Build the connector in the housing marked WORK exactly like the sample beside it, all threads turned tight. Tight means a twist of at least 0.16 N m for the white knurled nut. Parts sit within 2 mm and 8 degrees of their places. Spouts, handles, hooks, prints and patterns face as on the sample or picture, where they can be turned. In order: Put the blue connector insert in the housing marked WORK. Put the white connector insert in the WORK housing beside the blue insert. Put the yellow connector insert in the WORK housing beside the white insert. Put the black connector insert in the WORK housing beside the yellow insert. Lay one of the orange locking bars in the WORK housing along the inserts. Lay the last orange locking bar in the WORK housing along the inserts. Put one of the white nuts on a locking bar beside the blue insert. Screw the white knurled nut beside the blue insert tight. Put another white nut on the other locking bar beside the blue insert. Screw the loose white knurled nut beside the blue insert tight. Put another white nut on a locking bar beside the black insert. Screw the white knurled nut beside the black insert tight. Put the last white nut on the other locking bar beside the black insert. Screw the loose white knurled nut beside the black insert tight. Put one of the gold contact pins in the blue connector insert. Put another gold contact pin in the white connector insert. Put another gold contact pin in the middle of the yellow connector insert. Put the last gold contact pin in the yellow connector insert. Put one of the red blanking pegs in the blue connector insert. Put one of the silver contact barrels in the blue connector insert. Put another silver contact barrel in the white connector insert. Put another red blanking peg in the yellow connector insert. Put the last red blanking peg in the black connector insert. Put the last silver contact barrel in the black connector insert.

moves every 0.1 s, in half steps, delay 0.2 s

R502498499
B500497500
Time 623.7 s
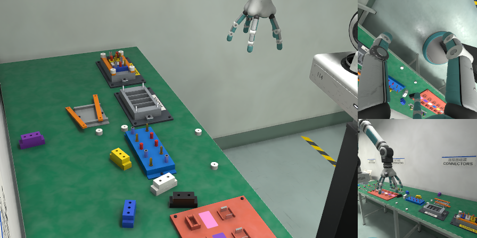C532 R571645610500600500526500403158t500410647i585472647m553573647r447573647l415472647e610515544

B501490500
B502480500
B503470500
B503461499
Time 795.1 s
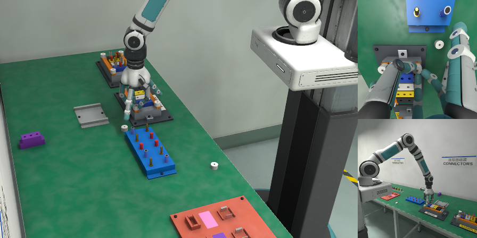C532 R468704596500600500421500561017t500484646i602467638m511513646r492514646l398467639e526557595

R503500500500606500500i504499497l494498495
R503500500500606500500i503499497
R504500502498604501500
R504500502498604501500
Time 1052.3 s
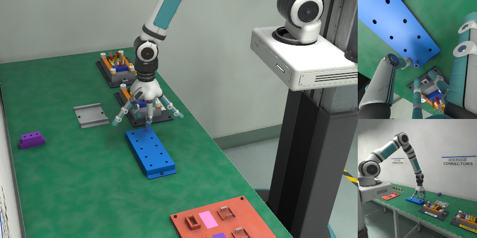C532 R479702570501600500474500597049t500471647i613464629m520528650r479528650l390465632e531552581

R503504500498498501500t500505500m494492498r506492498
R506510501498496501500t500508500
R506510501t500505500m496495499r504495499
R503506500t500505500m497496500r503496500
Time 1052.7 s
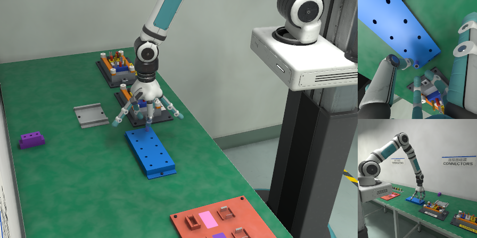C532 R479703570500600500473500596034t500474647i613464629m514520647r486520647l390465632e531553580

Rt500503499m498498499r502497499
R501500502t500512494i498500502m494492495r506491495l499499499
Rt500502500i500500499m499499500r501499500l497499497
Rt500504498i499500501m497496498r503496498l498499498
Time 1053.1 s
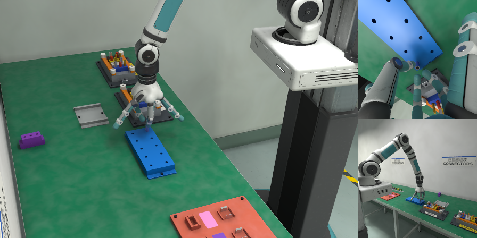C532 R480704570500600500472500596022t500480646i613464629m511515646r489515646l390465632e531554580

Rt500495503i501500499m503503502r498503502l497499497
Rt500497502i503499497m502502502l497499497
Rr498503502
hold
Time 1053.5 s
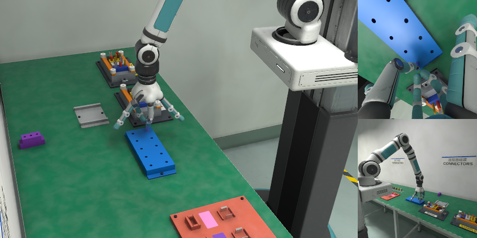C532 R480704570500600500472500596016t500483645i611464631m509513645r491512645l389464631e530554580

hold
R502502503
R502508503
R501516502
R501520502
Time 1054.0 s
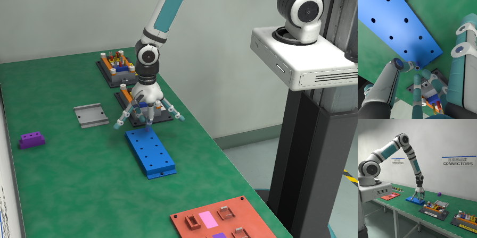C532 R480705570500600500472500596021t500481647i611464631m511515647r490514647l389464631e530554580

R501514502
R501506502
hold
hold
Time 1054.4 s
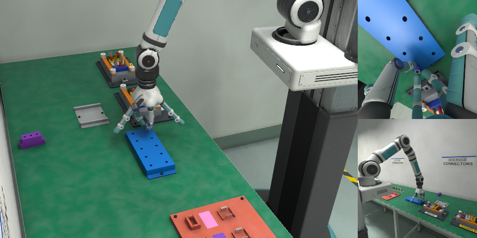C532 R480709570500600500472500596021t500481647i611464631m511515647r490514647l389464631e528557580

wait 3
Rt500504500i501500498m497497500r502497500l498499498
Rt500505500m496495500r503496500
Rt500505500r503496500
Rt500505500i503499497m496495500r503495500l499500499
Rt500505500m496495499r503495500
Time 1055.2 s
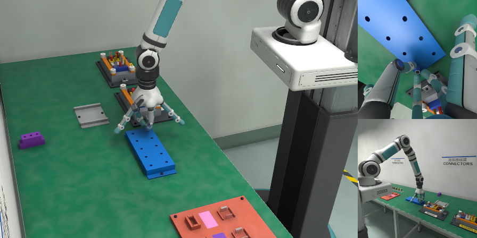C532 R480709570500600500472500596016t500484647i610464632m509513647r491513647l388463630e528557580

Rm496495499r504495500
Rt500506496i503499497m496494496r504495496
R501500502t500518487i500500499m489485488r511487488l501500501
Rt500528477i497501502m484478479r516479479l504501504
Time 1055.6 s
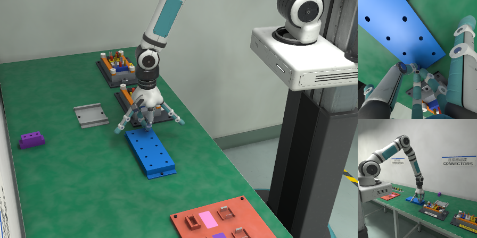C532 R480709570500600500472500596008t500488648i610465632m507510648r493509648l389464631e528557580

Rt500530476i495501504m482477478r517478479l507502506
R501496502i496501503l507502506
R501490502i497501502l507502505
R501476502i498501501l505502504
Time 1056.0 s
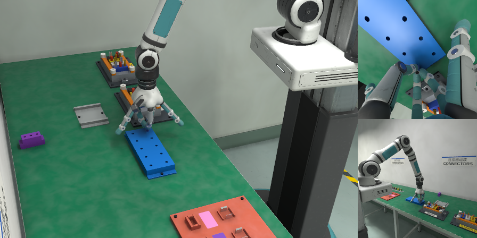C532 R480709570500600500472500596005t500490646i604466637m506508647r493508646l392465634e528557580

R501456504
R498436517500498500500l504502503
R493422533i503499498l502501501
R485422559500498500500
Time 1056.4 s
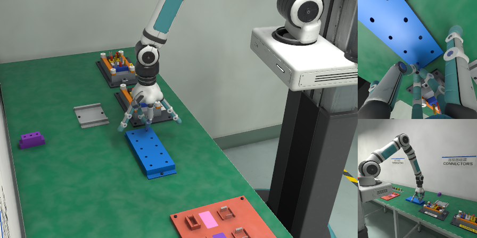C532 R480704570500600500472500596005t500490646i597469642m506508647r493508646l398467639e531553581

R477436588500496500500l501500500
R472458608500494500500l504501502
R466478620500494500500
R465490625502494499500l505502503
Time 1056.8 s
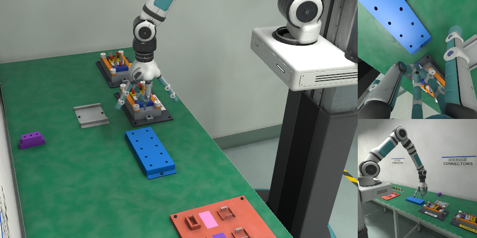C532 R476688583500600500470500595005t500490646i597469642m506508647r493508646l401468640e538544588

R467496624502494499500l505501502
R469502614501494502500
R474508601501496502500r517478479l503501501
R481518580501496502500l502501501
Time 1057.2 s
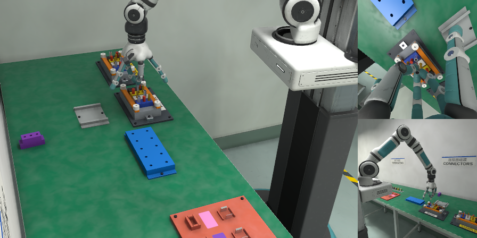C532 R468685609501600499465501594004t500490646i597469642m506508647r493508646l407470643e536547601

R485532557
R490538536
R496532518
R500522507
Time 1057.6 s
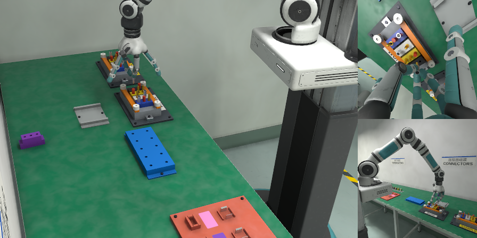C532 R463690627500600499463501593004t500490646i597468642m506508647r493508646l410471645e532553611

R501510502
R502504499
hold
hold
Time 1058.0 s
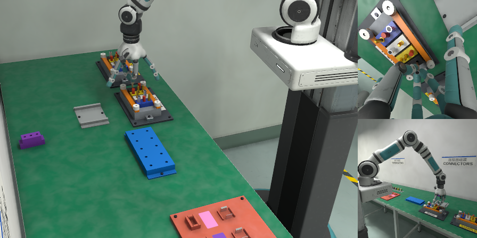C532 R462695630500600500463500593004t500490646i598468642m506508647r493508646l411471645e529557612

R503496500500498500500
hold
hold
hold
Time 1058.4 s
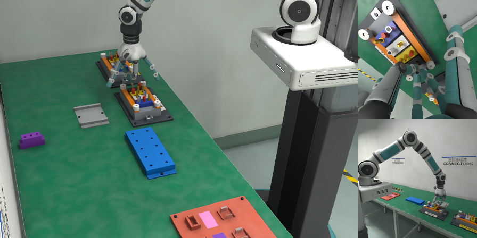C532 R462696630500600500462500593004t500490646i598468642m506508647r493508646l411471645e529557612

hold
hold
R502498499t500528478r518479479
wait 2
R502502499
R500504500
R500506500
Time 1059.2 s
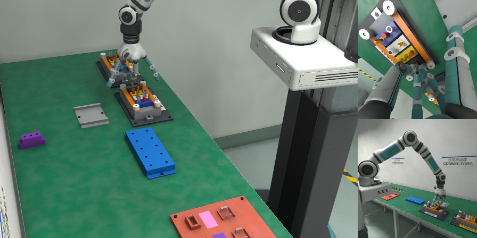C532 R462696630500600500462500593004t500490646i598468642m506508647r494508646l411471645e529557612

R500508500
R502508499
R502504499
hold
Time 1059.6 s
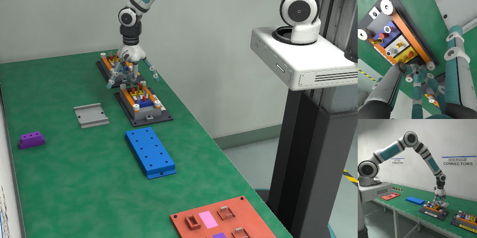C532 R462697630500600500462500593004t500490646i598468642m506508647r494508646l411471645e528559613

R504504499
hold
R504502499
hold
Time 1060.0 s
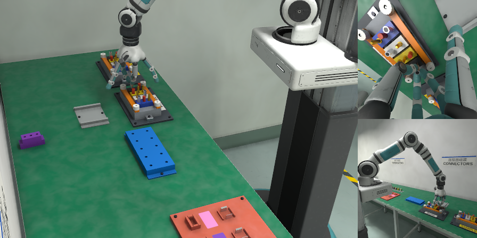C532 R462698630499600500462500593004t500490646i598468642m506508647r494508646l411471645e528559613

hold
R504508499
R506514498
R508516497
R508518497
R506522498
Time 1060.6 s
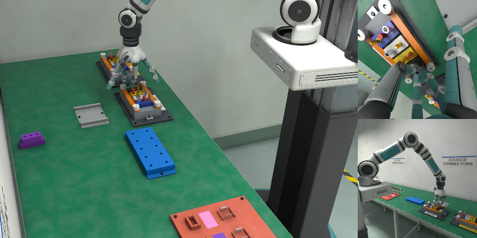C532 R462698630499600500462500593004t500490646i598468642m506508647r494508646l411471645e527559613

R506524498
R507524500
R509522498
R508520497
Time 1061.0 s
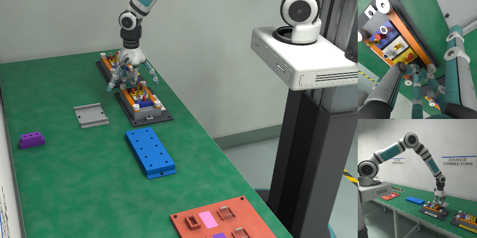C532 R462701630499600500462500593004t500490646i598468642m506508647r494508646l411471645e527561613

hold
Rt500528478m483477479r516478480
hold
hold
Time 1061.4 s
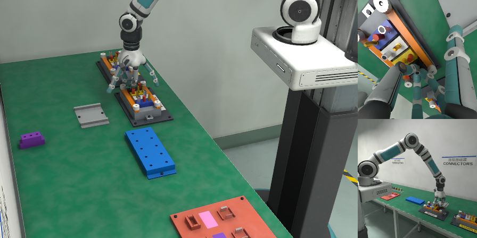C532 R462702630499600500462499593004t500490645i598468642m506508646r494508646l411471645e526561613

R506508498t500516490i501500499m491487491r509488491
R504502499t500501500i501500500m500499500r501500500
R504502499t500499500m500501500r500501500
hold
Rt500500499m500500499r500500499
Rt500499499m501500499r499501499l498500499
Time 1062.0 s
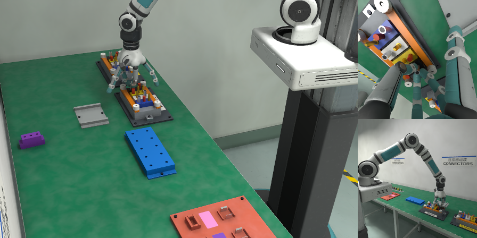C532 R462702630499600500462500592008t500488647i597469642m507509647r493509647l411471645e526561613

R504498499t500497499m502502499r498502499
R504492499t500497500r498502500
R503480500i499500501m502502500
R503470500t500501500m500501500r500501500
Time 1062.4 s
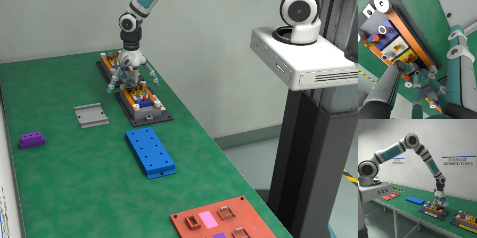C532 R462702629500600500462500593011t500487645i598468641m508511647r492511646l410471644e526561613

R502466499t500501500i502499499m500501500l497499499
R502470499t500500501i508497494m500501500r500501500l489496494
R502480499t500499501i509497493r500501501l485495490
R501488502i507498495l487495491
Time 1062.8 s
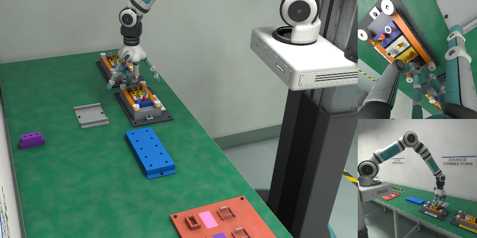C532 R462697629500600500462500593014t500486645i598468641m509513646r491512646l408471644e529558612

Rt500499500i504499497l489496491
Ri504499497l492497494
Ri504498496
Ri504498496l497499497
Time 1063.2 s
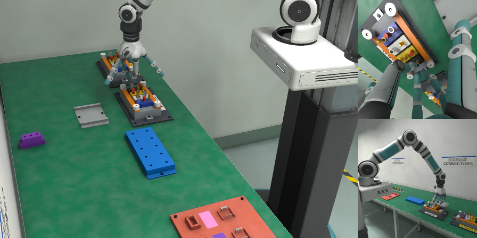C532 R462694630500600500462500592016t500485646i606466636m509513646r491513647l393465634e530556612

R502498499t500498500m501501500r499502500
R502496496t500494500m503504500r497504500
R504492492t500491500m505507500r495507500
R505482481t500489500m507509500r493509500
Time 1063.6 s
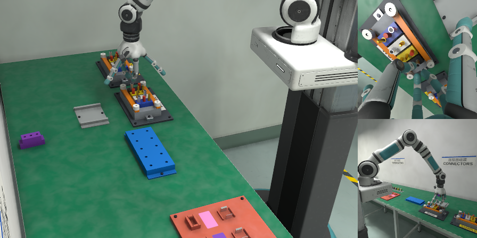C532 R462694629500600500462500593018t500483646i607465634m510514646r490514647l388464629e530556612

R508470468t500489500m507510500r493510500
R512462453t500489500m507510500r493510500
R515462443t500489500m507510500r493510500
R512470440t500489500m507510500r493510500
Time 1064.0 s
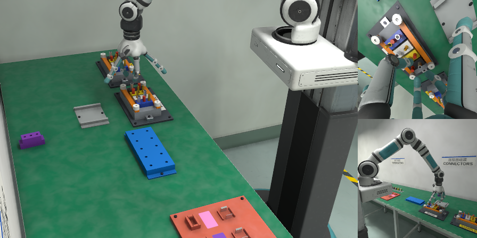C532 R463689624500600500462500593042t500470646i607465634m517523646r483523646l387463629e531553610

R512478443t500489500i504499497m508510500r493510500
R512488450t500489500m507510500r493510500
R510494460t500490500i504499496m507509500r493509500
R507498472i503499497
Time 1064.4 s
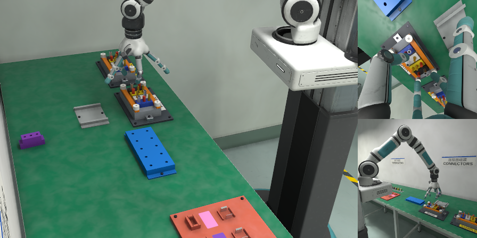C532 R466683611500600500462500593070t500457646i609464633m525535646r475535647l387463629e536547603

R505500484
R502506493
R502510499
R503508500
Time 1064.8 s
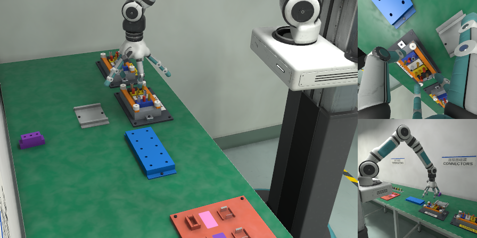C532 R467684606500600500462500593087t500449646i612463630m530542646r470542647l387463629e536546600

hold
R501500502
hold
hold
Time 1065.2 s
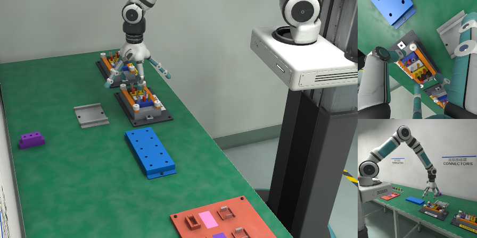C532 R467685606500600500462500593087t500449646i612463629m530542646r470542646l387463629e536547600

hold
hold
hold
hold
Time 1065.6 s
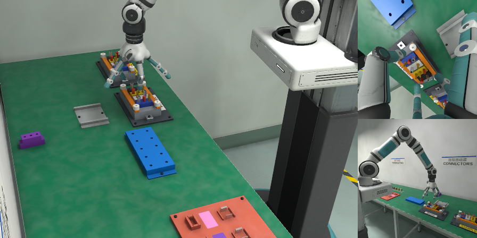C532 R467685606500600500462500593087t500449646i612463629m530542646r470542646l387463629e535547600

hold
hold
hold
hold
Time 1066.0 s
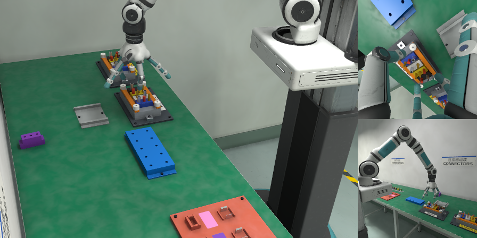C532 R467685606500600500462500593087t500449646i612463629m530542646r470542646l387463629e535547600

done
